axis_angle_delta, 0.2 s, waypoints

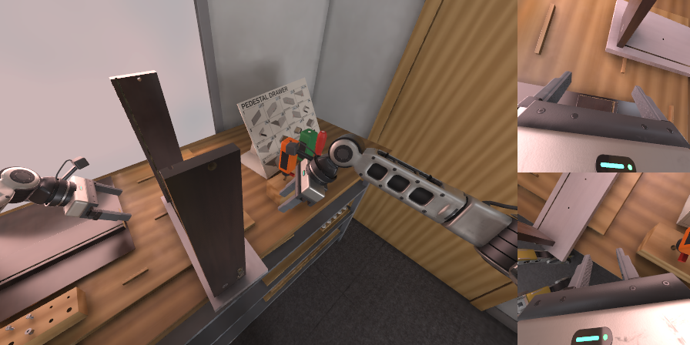R 467 -112 131, 13 53 -84, 97 -24 0, 44. L 541 358 85, 34 -54 -77, -85 -53 0, 110. Base. Camera 123 -9 540, 75 -8 -66, -10 -99 0

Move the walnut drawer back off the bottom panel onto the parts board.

right position: 0.0 0.0 0.0
left position: 0.0 0.0 -2.5; rotation: 0.00 0.00 1.00 0.5
base: 0.0 0.0 0.0
